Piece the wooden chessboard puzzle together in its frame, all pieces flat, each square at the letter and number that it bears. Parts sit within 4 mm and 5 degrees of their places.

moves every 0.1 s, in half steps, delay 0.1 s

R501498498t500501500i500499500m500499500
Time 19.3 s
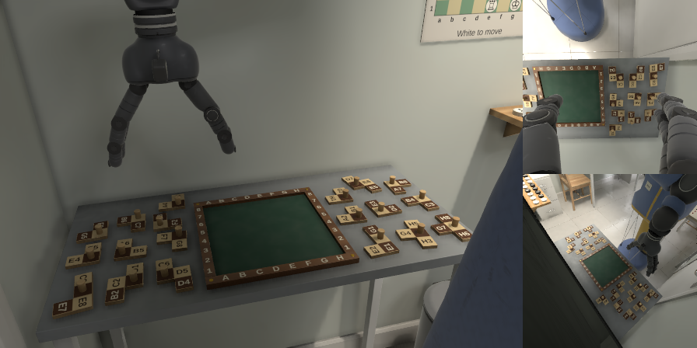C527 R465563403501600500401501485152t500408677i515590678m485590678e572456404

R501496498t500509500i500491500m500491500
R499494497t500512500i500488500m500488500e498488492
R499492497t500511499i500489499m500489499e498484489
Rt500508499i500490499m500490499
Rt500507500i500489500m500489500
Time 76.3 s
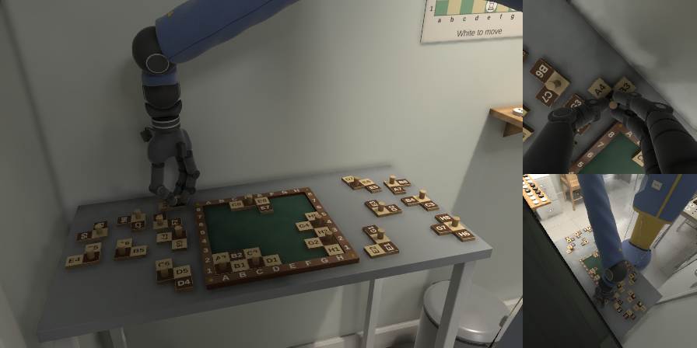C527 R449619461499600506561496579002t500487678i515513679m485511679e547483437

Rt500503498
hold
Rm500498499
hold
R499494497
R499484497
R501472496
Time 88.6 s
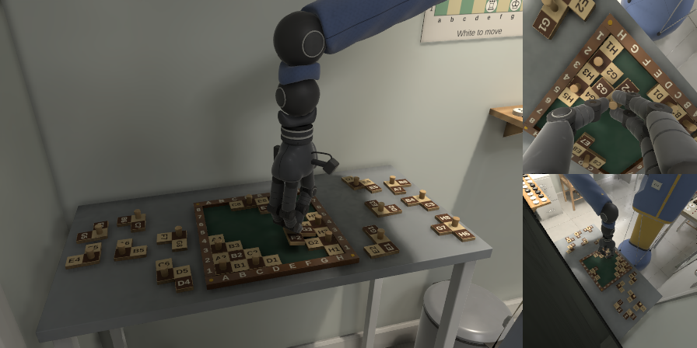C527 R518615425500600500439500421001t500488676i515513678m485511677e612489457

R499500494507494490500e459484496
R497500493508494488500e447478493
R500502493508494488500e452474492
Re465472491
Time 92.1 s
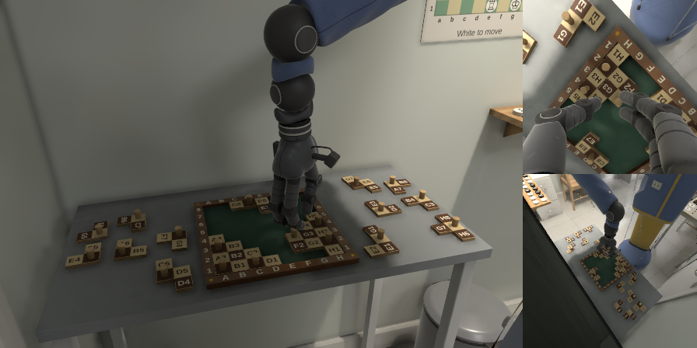C527 R524610427508600505436509424029t500474676i515525678m485526678e613478454

R612496548498556503500e645520498
R617498552498560503500e652524491
R617498552501560503500e651526482
R619496550501558503500e650526472
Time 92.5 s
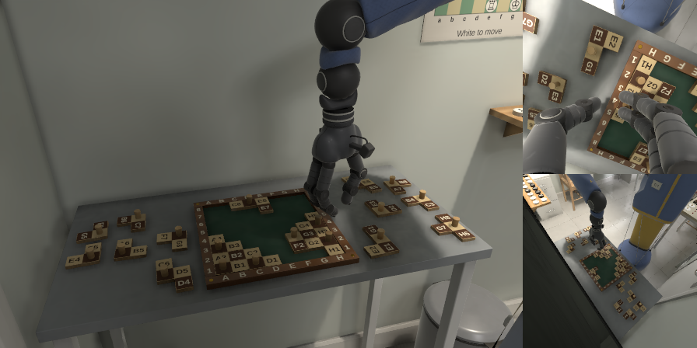C527 R547610438506600500411505455028t500474676i515525678m485525678e644482453

R619496550501558503500e649530464
R619496550501560503500e642530457
R620498551501560503500e636536450
R619498550503558502500e631536444
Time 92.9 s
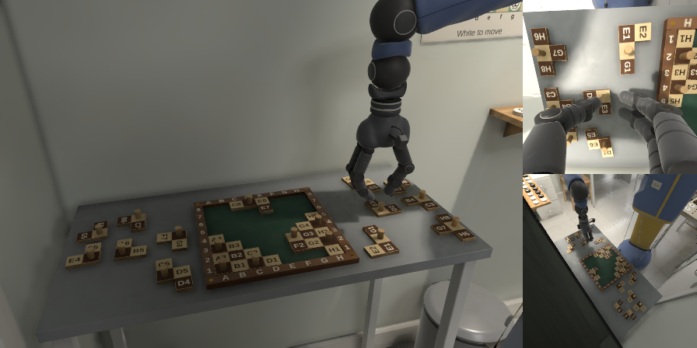C527 R572610449503600499400503497028t500474676i515525678m485525678e675488444

R614498549503556502500e620540442
R600502542502550501500e597538448
R579508533502540501500e570532458
R548512518503524499500
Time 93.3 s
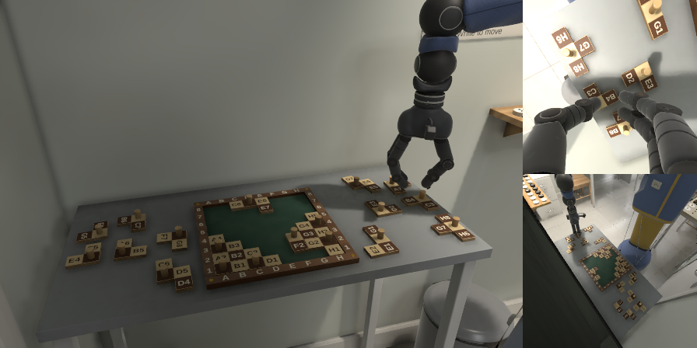C527 R592610458500600499405500531028t500474676i515525678m485525678e693494435

R522510508503512499500
R504506501501504498500
hold
hold
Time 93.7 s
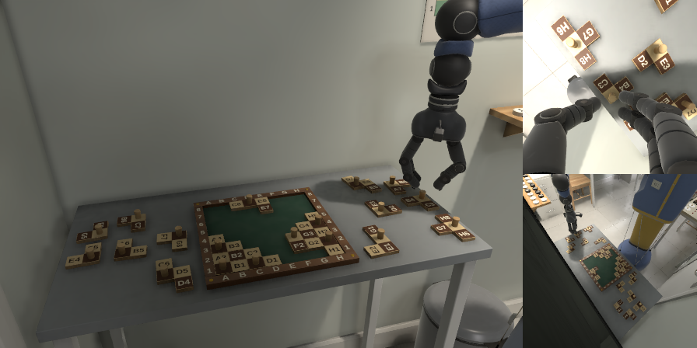C527 R599613461500600500409500542028t500474676i515525678m485525678e698497432

hold
R499504497t500504500i500495500m500495500
R498514496
R498522496t500504500i500495500m500495500
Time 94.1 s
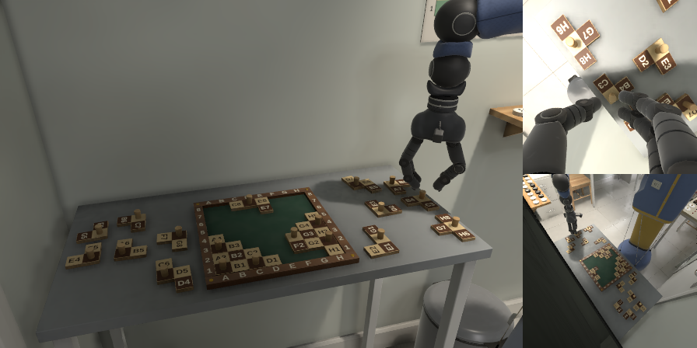C527 R599615461500600500409500542022t500477676i515521678m485522678e698497432

R499524497t500504500i500495500m500494500
R499520497t500504500i500495500m500495500
R499512497t500504501i500495500m500494500
Rt500504501i500495500m500494500
